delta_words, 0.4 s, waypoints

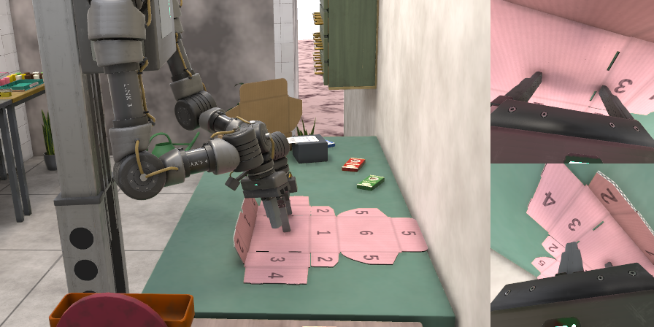R 50 562 1301, 24 96 -11, -72 25 64, 0. L 89 638 1500, 18 98 -2, 11 0 99, 110. Base. Camera 654, -1 30 95, 100 4 0

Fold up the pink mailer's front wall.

R right 61 down 30 near 44 tipaway 7 cw 23 tipleft 7 open 1 L left 1 down 14 away 3 tipaway 0 open 1 B500500500
